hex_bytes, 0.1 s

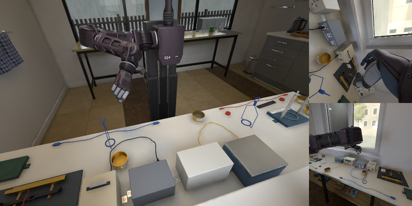R -161 305 462, -59 79 -17, 28 0 -96, 13, tips 14 21 91, 14 58 91, 5 36 63, -9 34 55, -18 33 50. Base. Camera 616, -2 58 81, 100 4 0

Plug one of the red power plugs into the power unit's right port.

800800800800800800D588008008008008008008008008008008008008008008007BC9657FF
